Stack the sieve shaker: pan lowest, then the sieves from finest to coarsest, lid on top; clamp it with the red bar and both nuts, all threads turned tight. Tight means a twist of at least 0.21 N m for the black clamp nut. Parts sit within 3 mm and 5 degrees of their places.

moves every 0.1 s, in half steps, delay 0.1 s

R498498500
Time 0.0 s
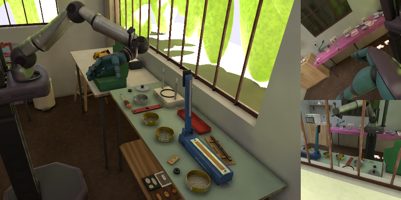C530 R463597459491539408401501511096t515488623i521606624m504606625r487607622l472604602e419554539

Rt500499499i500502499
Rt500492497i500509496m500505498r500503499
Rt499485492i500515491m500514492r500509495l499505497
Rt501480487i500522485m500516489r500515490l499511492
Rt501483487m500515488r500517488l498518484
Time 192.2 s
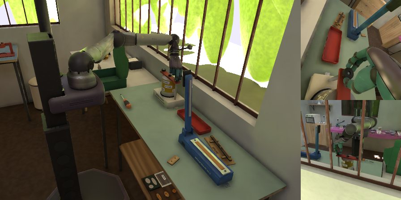C530 R549655585500600500513500401022t515528624i524565625m506565625r490543556l478542551e456600594

R498498498500378500500t500498500i500503500m500503500
R496498498500366500500e402430511
R496498496500368498500i500500501m500502500
R498498496500374496500m500502500r500499502l500499501
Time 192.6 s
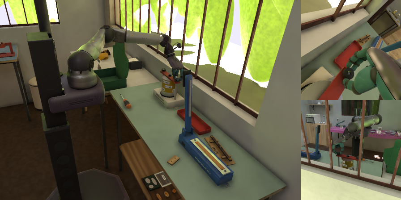C530 R549655585499600501573502431027t515525624i524568625m505568625r490543556l478542551e441594598

R498498496500384496500t500499500i500501500
R498500496500394498500m501501500r500498506l501498505e544330419
R498500496500402498500t500499500i500502500r500499504l501499504
R498500496500408498500l501499506
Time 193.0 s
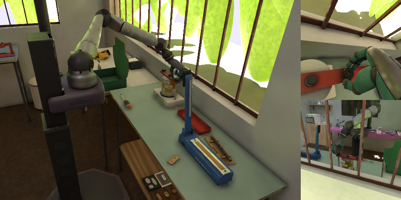C530 R549655585499600501599501490029t515525624i524569625m506570625r490541560l478540554e440570590

R498496498500410498500r500500502
R498492498500410498500l500500504
R500490500500402498500r500500502l500500502e611432341
R500490500502388498500r500500502e602470369
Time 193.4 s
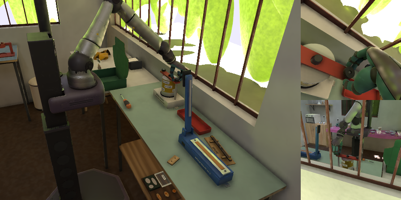C530 R549656585499600499592501540030t515524624i524570625m506570625r490541563l479539559e458546566

R502492500502374498500r500500502e593502405
R502494500504366498500r500500502e590528435
R500498498502360500500
R498500496502360502500r500499501
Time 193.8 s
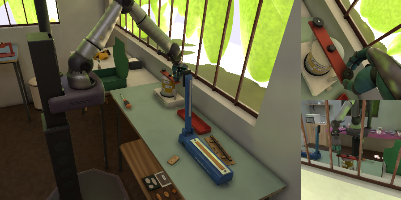C530 R550654585501600499545500589030t515524624i524570625m506570625r490541565l479539559e473543548

R498502494500358502500
R498502492500360502500e584592497
R496502492498360502500e576602512
R496502494498360502500e569612524
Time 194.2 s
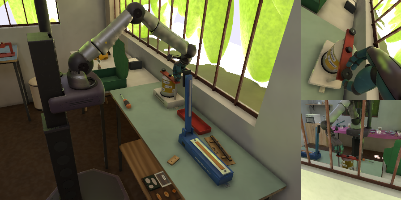C530 R550654585502600501468500595031t515523624i524570625m506570625r490540566l479539559e487554544

R496502494498380502500
R496502494498422504500
R496502494498462502500
R496500496498488502500
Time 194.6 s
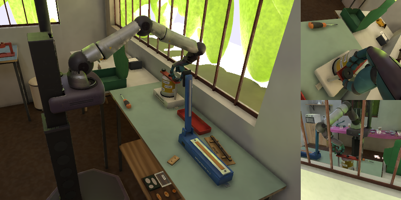C530 R550654585501600501420500561031t515524624i524570625m506570625r490540566l479539559e496569547

hold
hold
R498500498500504500500t500504500i500495500m500496500
R498498498500506500500
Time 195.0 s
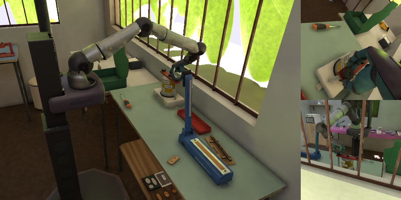C530 R549655585500600500417500556031t515524624i524570625m506570625r490540566l479539559e496571548

R498498498500512500500t500504500i500495500m500496500
R498498498500520500500t500501500i500499500m500501500
R500498498500556500500t501507498i499497499m500498499r500500499l500500499
R498498498500592500500t502514496i499495498m500495498r500500497l501500497
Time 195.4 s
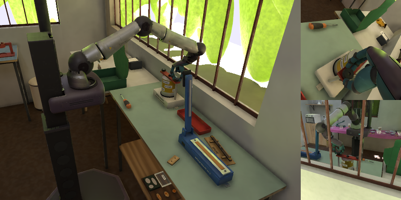C530 R549655585500600500422500563025t515526624i524566626m506567625r490540566l479539559e496569547

R498498498502622500500t502517496i499493498m500493498e447410484
R498498498502634500500t502515496r500500497
R498498498502638500500t503516496i499492498m499493498r500500497l501500498
R498498498500640500500l500500498
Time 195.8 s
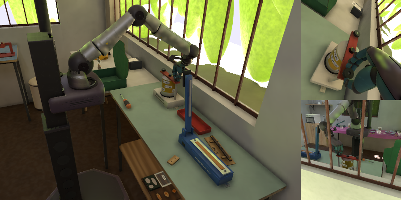C530 R549655585500600500477500597022t514528624i524565625m507565625r490540562l479539556e489557544

R498498498500640498500r500500497l500500498e415430519
R498498498500638498500m500494498r500500497l500500498
R498498498500630498500
R498498498500622500500r500501498l500501498
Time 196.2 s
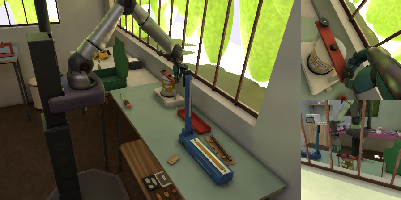C530 R549655585500600500553500585021t514528624i524564625m506564625r491540559l479539554e476545546

R498500498500610500500e411506599
R498500498500602498500
R498500498498594498500r499501499l500501499
R498500498498592498500
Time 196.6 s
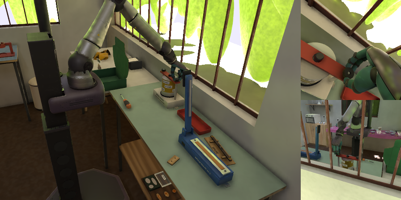C530 R549655585499600501593501538021t514529624i524565625m506565625r491541558l479540552e462543559

R500498500498592498500
R500496500498594498500i498491498r500501499l500501499
R500496500498600498500
R500496500498610498500e451692588
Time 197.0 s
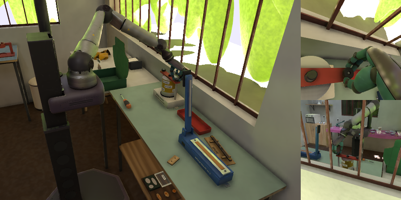C530 R549655585499600501599501486021t515529624i524565625m506565625r490542556l478542551e443564586

R500498500498620500500
R500498500498630500500
R498498498498636500500e574602504
R498498498496638500500t505515496i499493498r500501500
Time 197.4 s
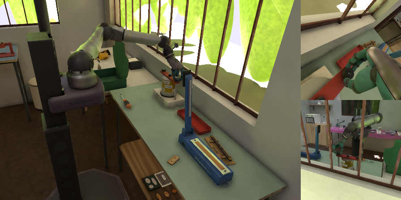C530 R549655585500600502569502427021t513528624i524564625m506565625r490542556l478542551e439591597

R498498498496624500500
R498498496496582502500
R498498496498542502500t505514497m500494498
hold
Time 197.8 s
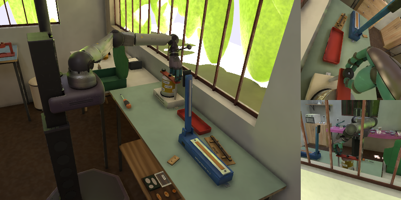C530 R549655585501600500513500401021t514528624i524564625m506565625r490543556l478542551e455600595

Rt504514496m500495498
Rt504513496i498493498
Rt503511497i498494498m500496498
R500498498500496500500t501504499i499498499m500498499
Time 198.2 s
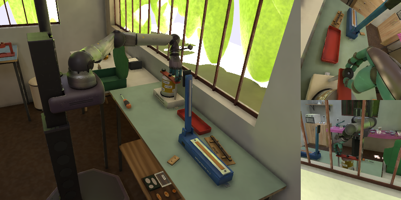C530 R549655585500600500510500400021t515528624i524565625m506564625r490543556l478542551e457600594

R500498498500486500500t500499500i501501500m500501500e490510506
R500498498500454500500t500497500i501503500m500503500
R498498498500414500500t500496500i500504500m500505500
R498498498500382500500
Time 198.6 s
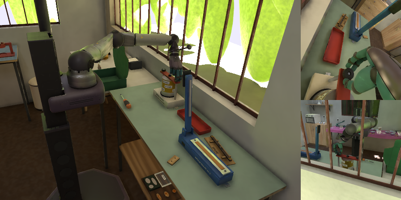C530 R550655585500600500523500403026t514525624i524567625m506567625r490543556l478542551e455600595

R496498496500366498500i500503500m500502500r500499502l500499501e396434513
R498496496498366498500l500498504
R498498496498374496500r500498506l501497504
R498498496498384496500r500499504l501499505e499352454
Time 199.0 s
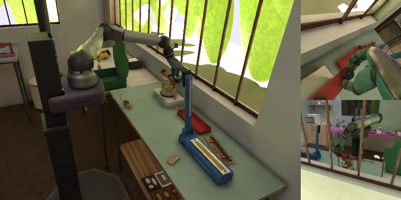C530 R549655585499600501576501436031t514523624i524570625m506570625r490542558l478541552e439591597

R498500494500394498500t501500500
R498500494500402498500i499500500r500500502l500500503
R498500496500408498500r500500502e598332363
R498496498500410498500l500500502
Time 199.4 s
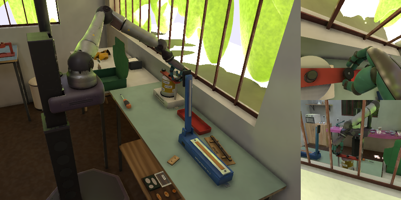C530 R549656585499600500600501499032t515523624i524571625m506570625r490541562l478539557e443565587

R498494498500410498500r500500502e617386330
R498490500500406498500r500500502
R500490500502394498500
R500492500502380498500r500499501e595494395
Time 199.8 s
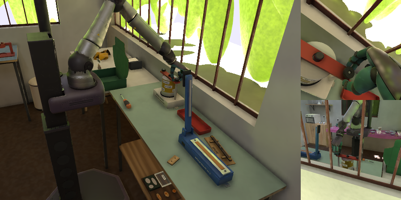C530 R549656585499600499587501549032t515523624i523571625m506570625r490541565l478540559e461544561

R502494500502368498500l501499501e590522427
R500496498502362500500
R498500496502358502500
R498500494500358502500e588576485
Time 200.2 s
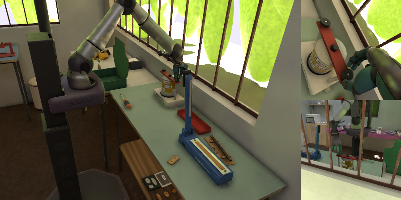C530 R550654586501600500533500595032t515523624i523571625m506570625r490540566l479539560e476545547

R498502492500358502500
R496502494498360502500
R496504492498360502500
R496502492498370502500e559608526
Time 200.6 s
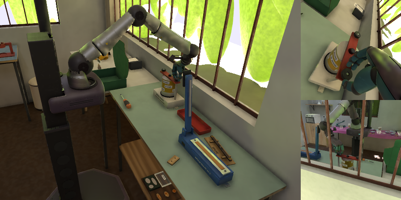C530 R550654586501600501455500589032t515523624i523571625m506570625r490540566l479539560e489557544

R496502492498408502500
hold
R496500496498484502500
hold
